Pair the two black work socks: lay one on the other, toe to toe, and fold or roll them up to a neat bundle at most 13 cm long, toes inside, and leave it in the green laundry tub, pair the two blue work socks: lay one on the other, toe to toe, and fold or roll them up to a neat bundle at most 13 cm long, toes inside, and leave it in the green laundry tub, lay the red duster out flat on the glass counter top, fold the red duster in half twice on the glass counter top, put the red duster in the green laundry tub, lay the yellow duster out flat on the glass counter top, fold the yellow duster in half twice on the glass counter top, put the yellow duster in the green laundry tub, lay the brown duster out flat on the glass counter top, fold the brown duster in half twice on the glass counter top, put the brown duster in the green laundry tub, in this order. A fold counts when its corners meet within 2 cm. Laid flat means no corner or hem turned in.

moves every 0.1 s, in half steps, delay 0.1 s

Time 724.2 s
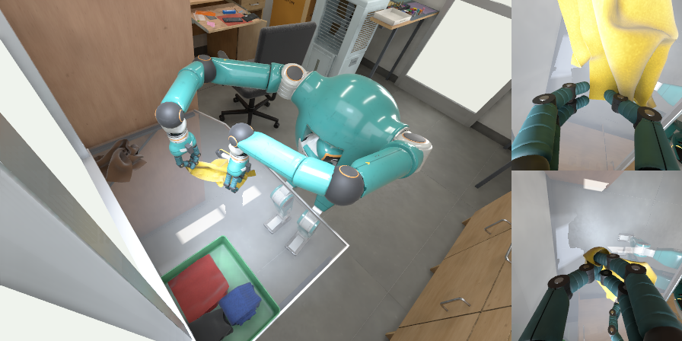C551 R462670389515599509566484573000t500500643i512504646m488494644e468619456 L504677375500600500550500586021t500519645i512482646m488482646e564609331

L504500510
L501500504
hold
hold
L500500503500496500500
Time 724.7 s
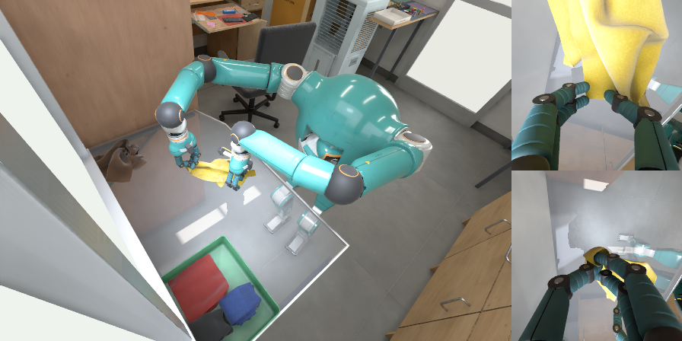C551 R462670389515599509566484573000t500500643i512504646m488494644e468619456 L505677377500600500550500586021t500519645i512482646m488482646e564609331

L501502507500492500500
L501506507
L500510503
L500508500
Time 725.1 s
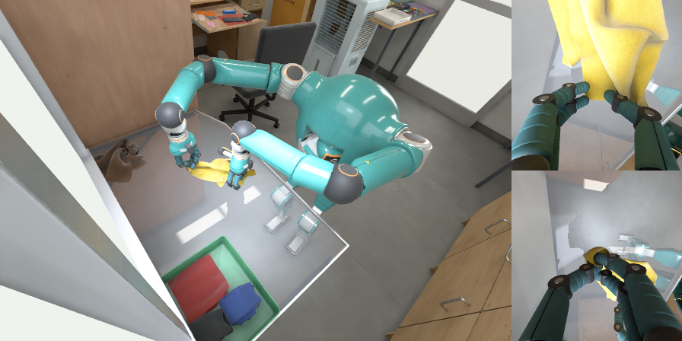C551 R462670389515599509566484573000t500500643i512504646m488494644e468619456 L505678378500600500547500588021t500519645i512482646m488482646e563609332

hold
hold
Lt500496500i500504500m500504500
hold
Lt500496500
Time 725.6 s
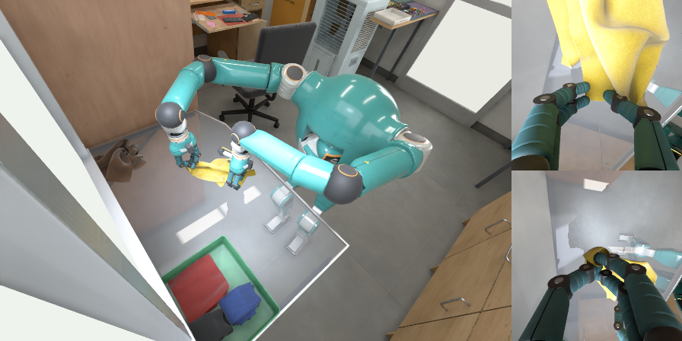C551 R463670389515599509566484573000t500500643i512504646m488494644e468619456 L505678378499600500547500588016t500517645i512484646m488484646e563609332

Lt500496501i500504501m500504501
hold
Lt500496500i500504500m500504500
Lt500495500i500505500m500505500
